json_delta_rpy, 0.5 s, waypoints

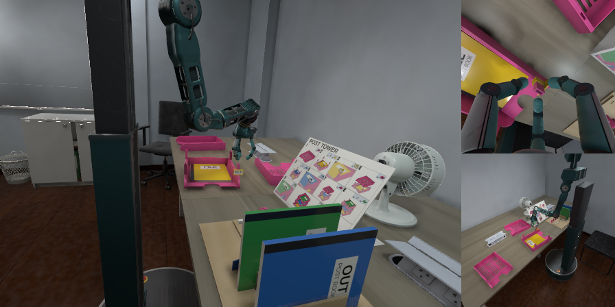R 388 195 891, 1 -6 -100, 6 -100 6, 40, tips 0 -28 153, 24 14 152, -25 14 153. Base. Camera 29 -840 1211, 27 92 -27, 96 -26 7

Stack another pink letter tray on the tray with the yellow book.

{"arm": {"position": {"x": 95.5, "y": 46.7, "z": 50.0}, "rotation": {"roll": -4.0, "pitch": -21.4, "yaw": 49.2}, "thumb": {"thumb_x": 0.0, "thumb_y": -0.1, "thumb_z": 0.0}, "index": {"index_x": 0.3, "index_y": -0.1, "index_z": 0.0}, "middle": {"middle_x": -0.3, "middle_y": -0.1, "middle_z": 0.0}}, "base": {"forward": -0.1, "left": 0.0, "turn_left": 0.0}}
